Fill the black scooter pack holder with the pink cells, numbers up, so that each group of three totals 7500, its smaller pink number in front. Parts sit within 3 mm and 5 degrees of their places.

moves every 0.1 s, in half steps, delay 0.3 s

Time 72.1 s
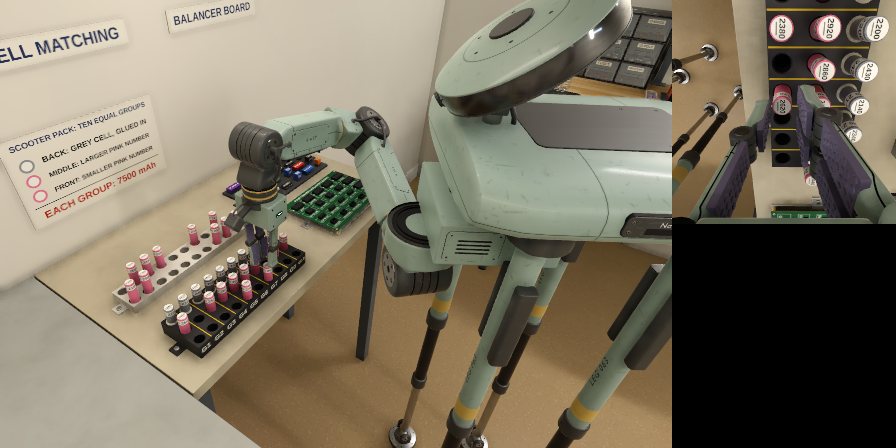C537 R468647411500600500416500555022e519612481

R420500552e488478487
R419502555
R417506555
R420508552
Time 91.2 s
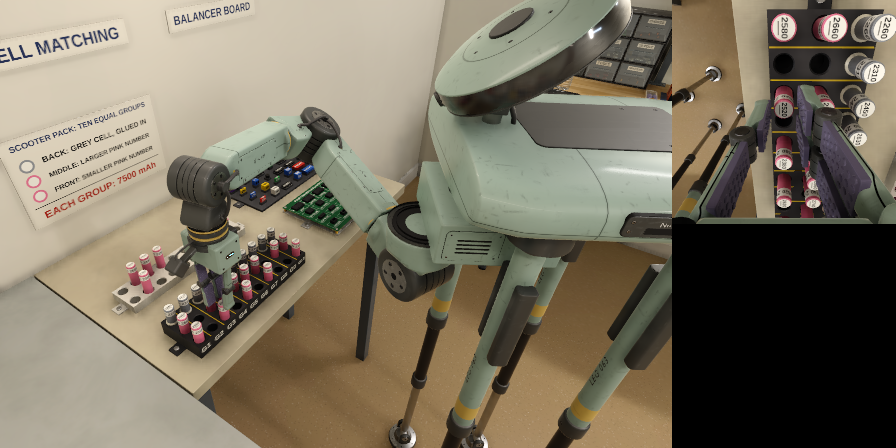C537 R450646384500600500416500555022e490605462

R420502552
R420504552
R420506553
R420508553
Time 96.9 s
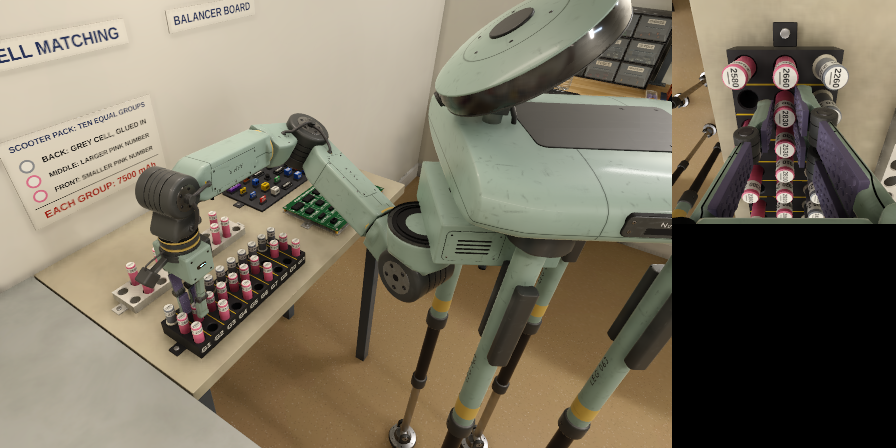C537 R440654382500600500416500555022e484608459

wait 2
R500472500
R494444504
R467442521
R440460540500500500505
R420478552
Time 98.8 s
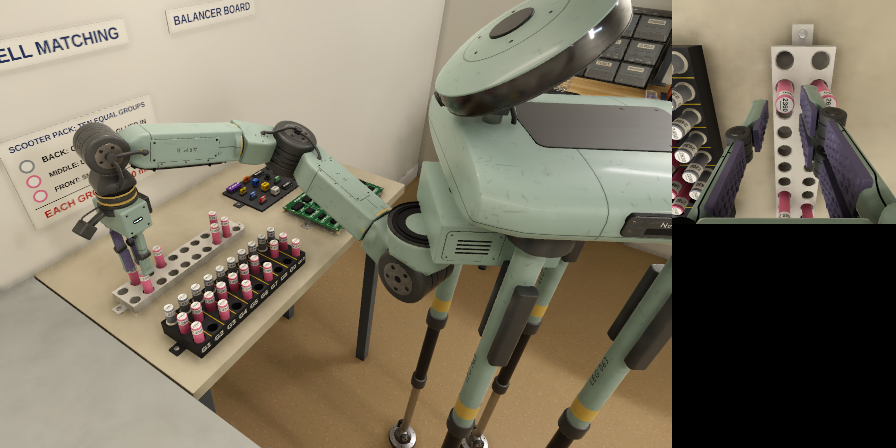C537 R408647402500600500417500555027e478610454

R500534500
R500514500
hold
R500502500
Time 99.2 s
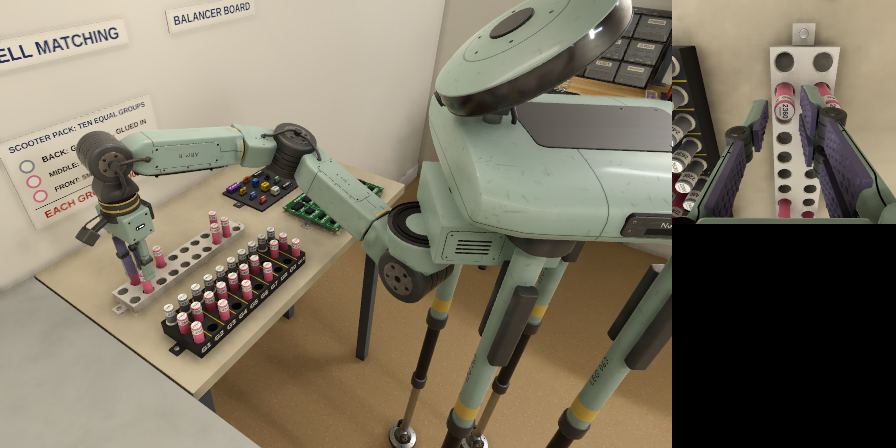C537 R408653402500600500417500555026e478613455

hold
R500502500500500500495
hold
hold
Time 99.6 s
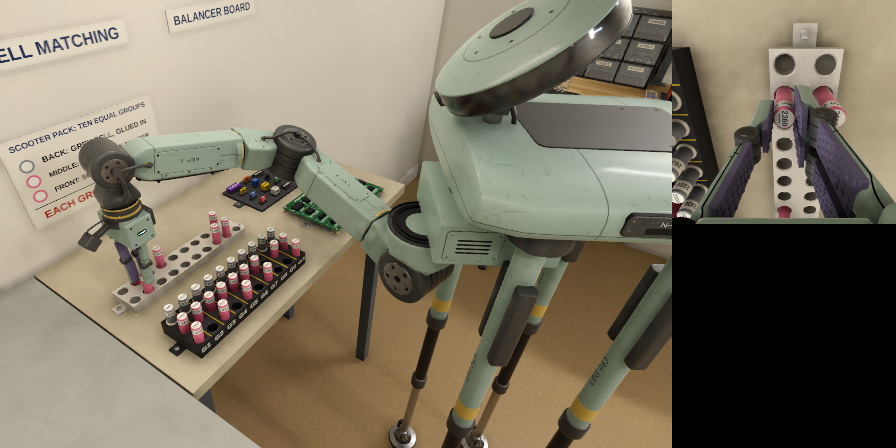C537 R408654402500600500417500555016e478613455

R500472500
R500440500
R503414497
R512410492
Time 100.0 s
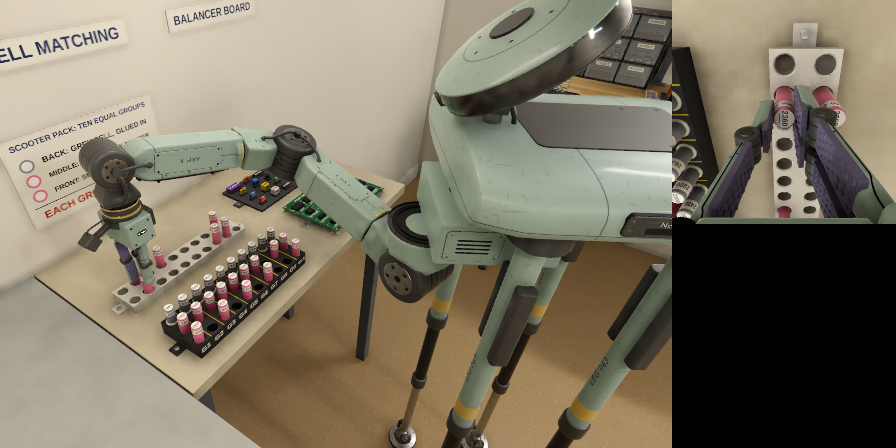C537 R408654402500600500417500555016e478613455

R536428476
R562452459
R580472447
R589486441
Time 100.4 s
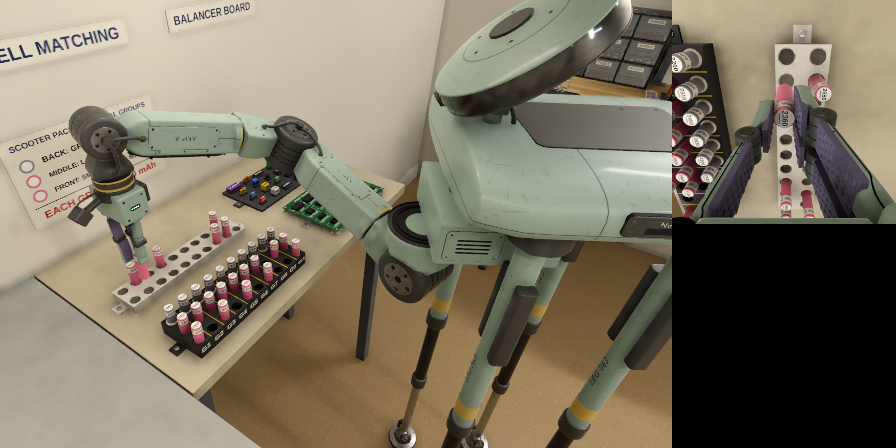C537 R410636401500600500417500555016e480604451

R592498440
R592506440
R585516446
R574526451
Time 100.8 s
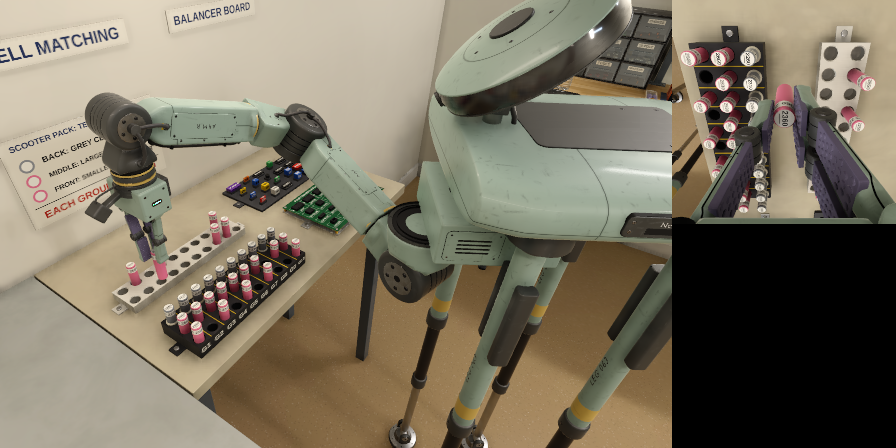C537 R428631389499600501417499555016e485599453

R551546465
R527562483
R509556495
R503540499
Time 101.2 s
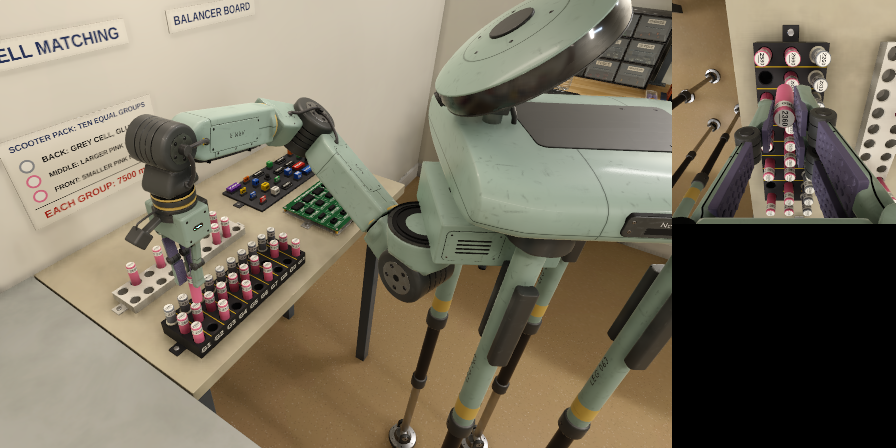C537 R443634379499600501416499555016e487598454

R501518498
hold
R500500500
hold
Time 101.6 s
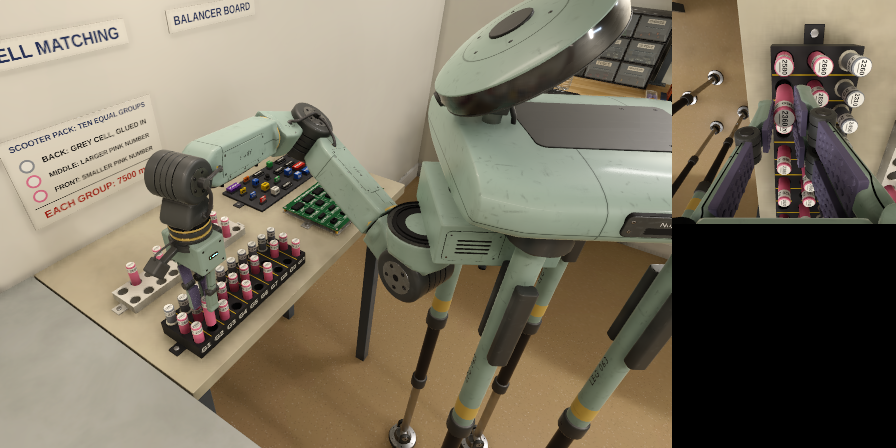C537 R447645377500600500417500555016e486602456

R500502500
R500512500
R499522502
R499534502
R500540500
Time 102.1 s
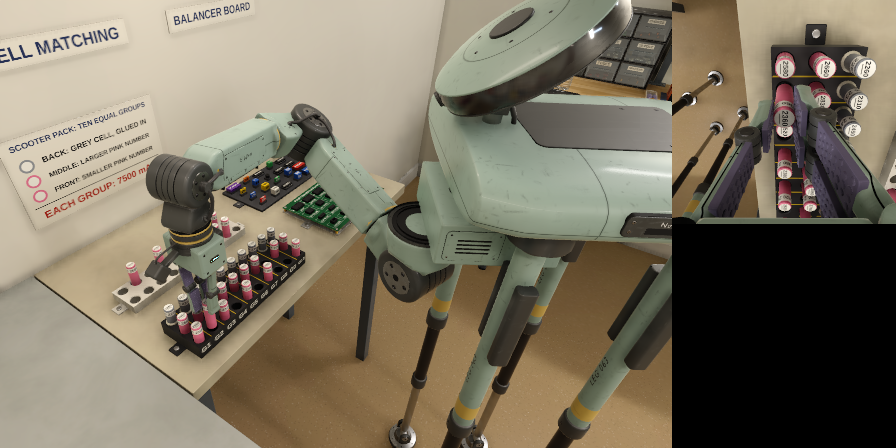C537 R447646376500600500417500555016e486602456

R500528500
R500514500500500500510
R500502500500500500506
hold
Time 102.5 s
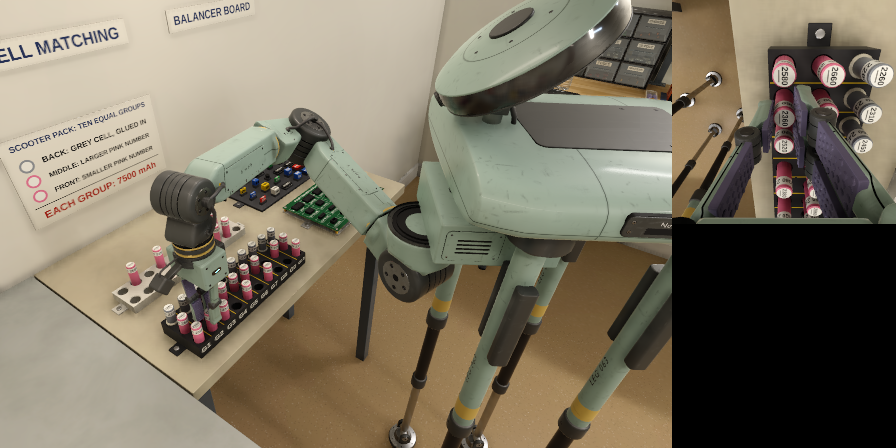C537 R447653377500600500417500555016e485605457

hold
hold
R500500500
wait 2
R500472500
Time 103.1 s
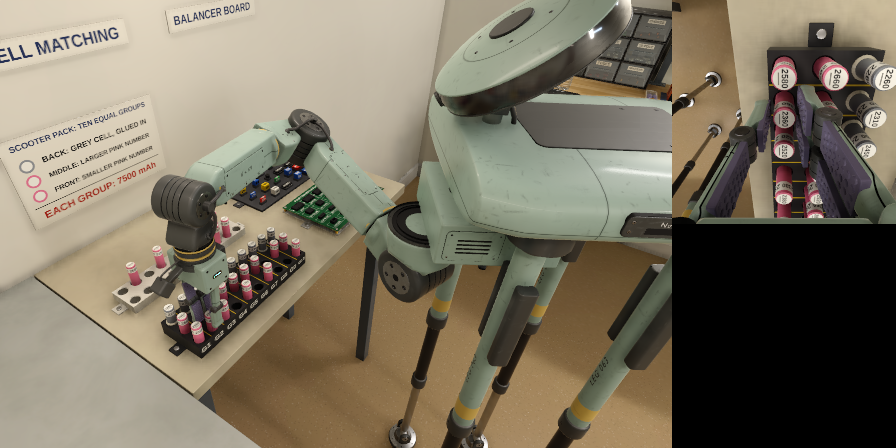C537 R447654377500600500417500555022e485605458

R495444502
R470442520
R440458540500500500505
R426480549
R420492553
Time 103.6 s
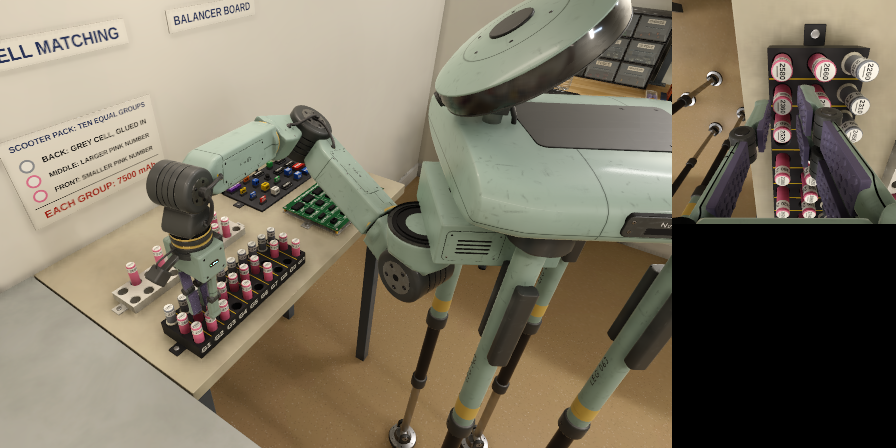C537 R446646377500600500416500555022e485603457

R420500552
R420504552
R420506552
R420508552
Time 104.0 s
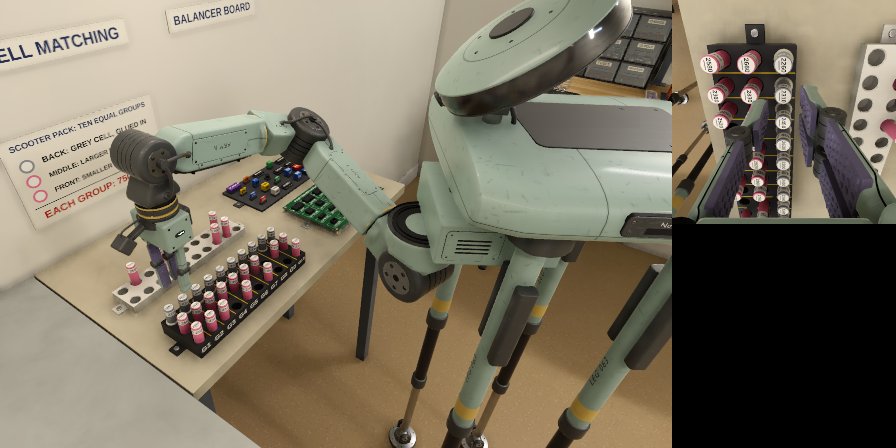C537 R429642388501600500417501555027e484604456

R420510553
R423514551
R436520541
R454524529
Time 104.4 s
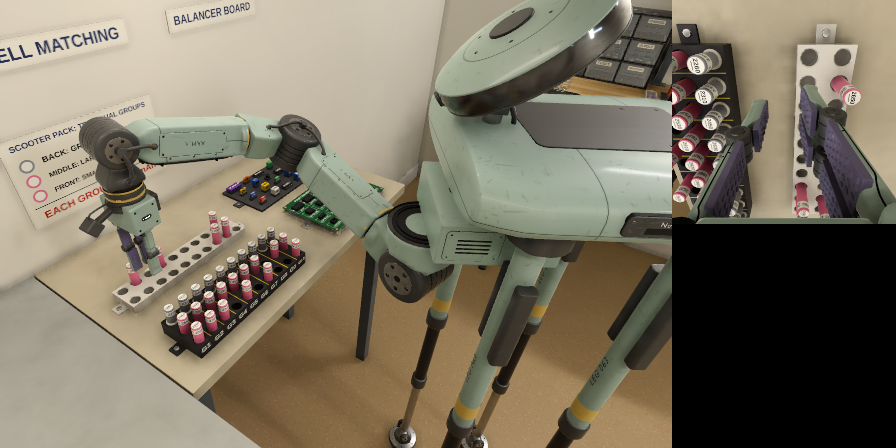C537 R412643399501600500417501555027e480607454

R477516514
hold
R500502500
hold
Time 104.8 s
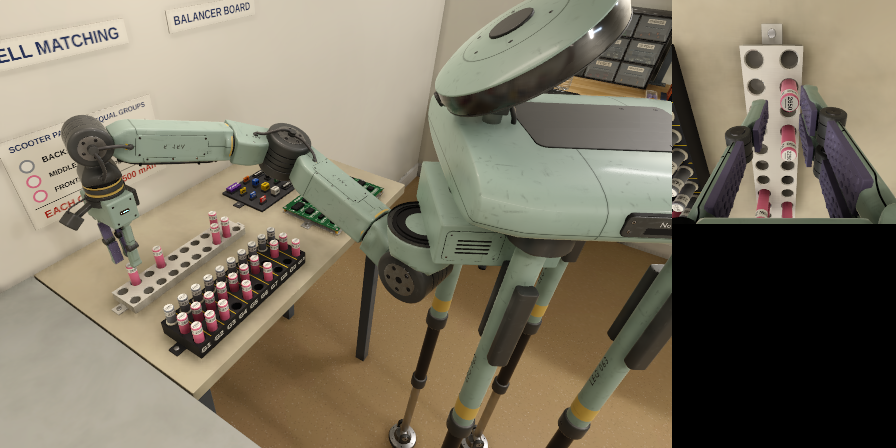C537 R400647407501600500417501555027e475611450

R499504502
R499522502
R500540500500500500486
R500534500
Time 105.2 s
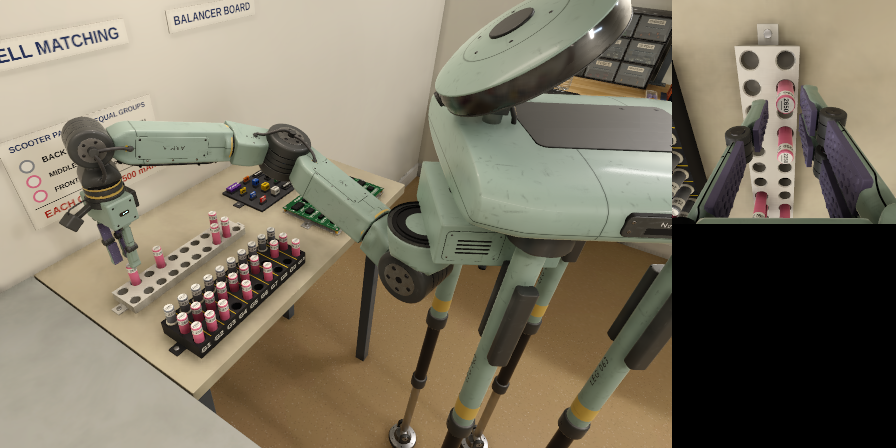C537 R400648408500600500417500555027e475611451

R501516498
R501504498
hold
hold
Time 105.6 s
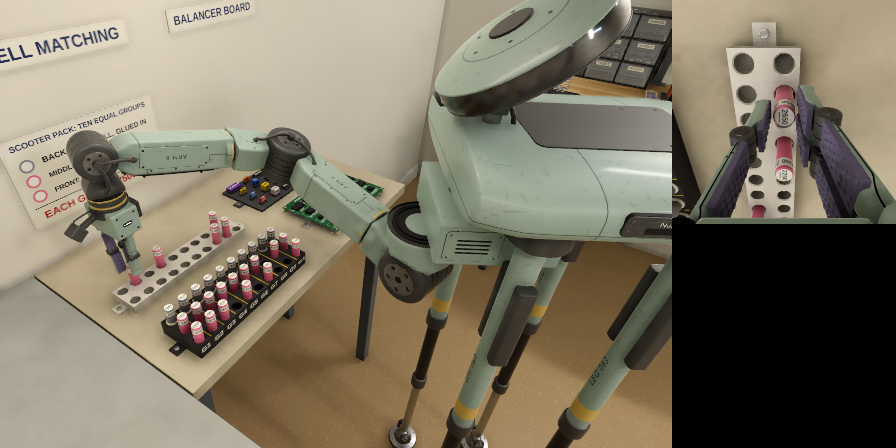C537 R400654408500600500417500555017e475614452

R500502500500500500495
hold
hold
R500472500
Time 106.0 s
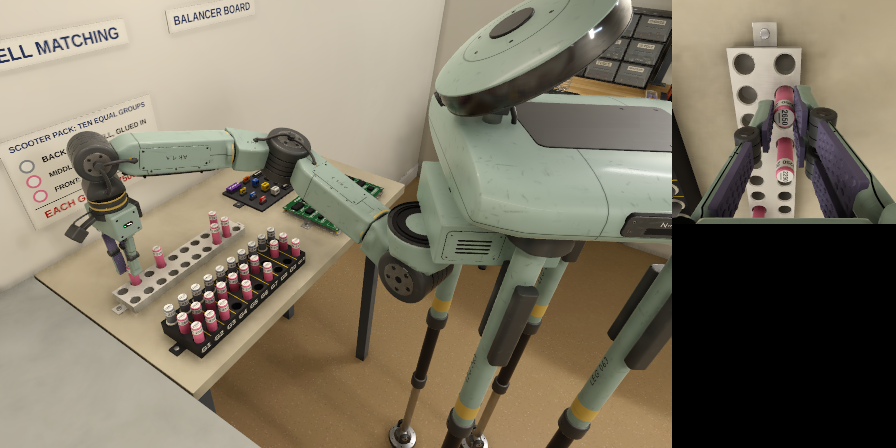C537 R400654408500600500417500555016e475614452

R500440500
R503416499
R512412503
R541426510
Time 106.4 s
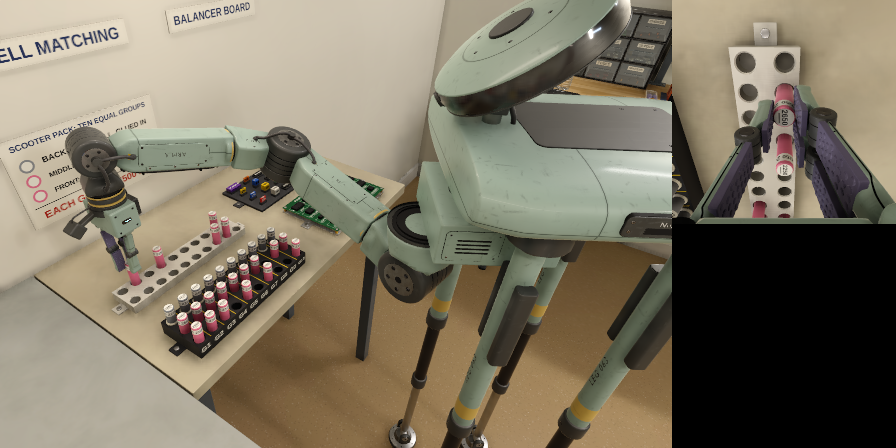C537 R400650408500600500417500555016e475613452

R573450517
R593472521
R599488521
R601496522
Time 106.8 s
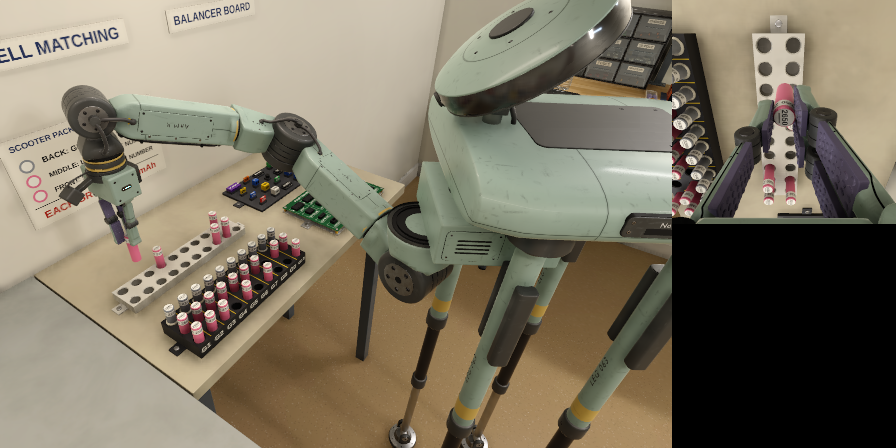C537 R409632409500600500417499555016e481603453

R601498522
R602500520
R602504520
R601506522
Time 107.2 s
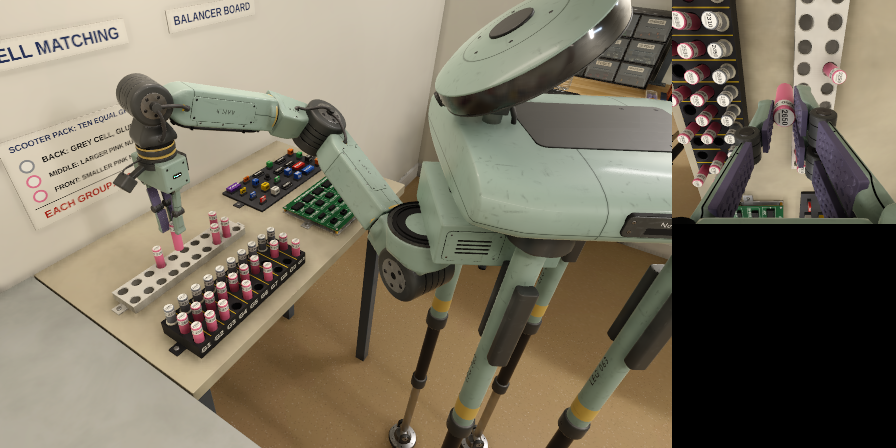C537 R427630413499600500417499555016e493602463

R601506522
R597514521
R587526519e578516530
R559546514e570508520
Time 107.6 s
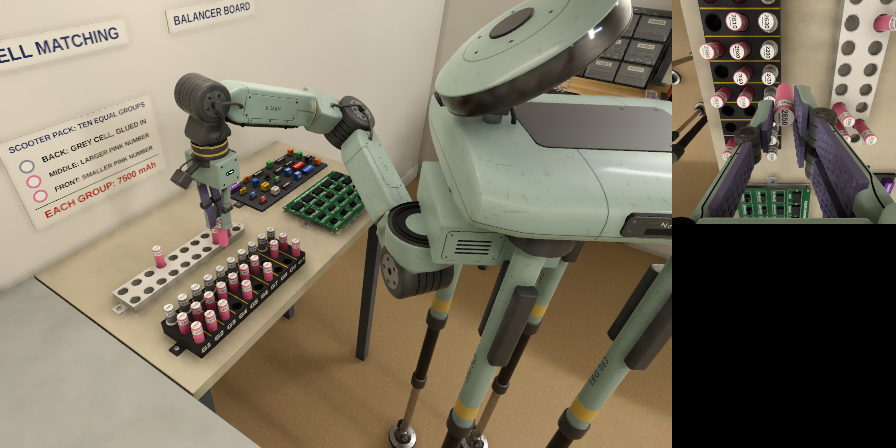C537 R449631418499600500417499555016e509603473

R532560507e543514516
R512554503e516520513
R502538501e505518509
R500520500
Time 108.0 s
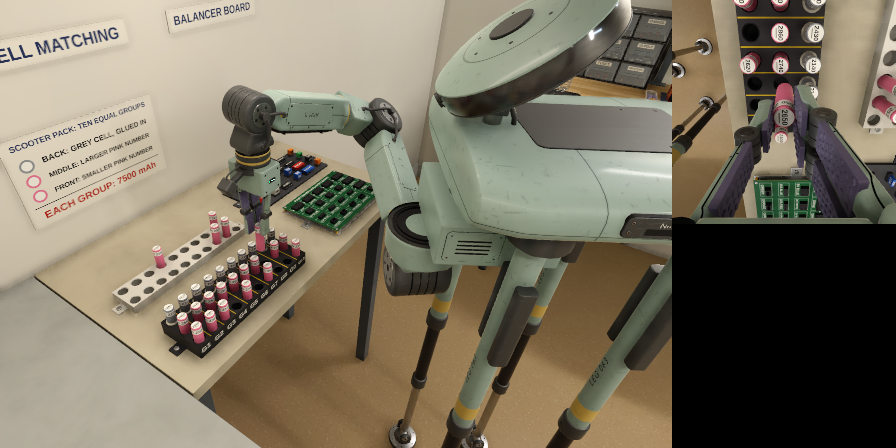C537 R466640422500600500417500555016e528607481

hold
hold
R502510501
R501524503
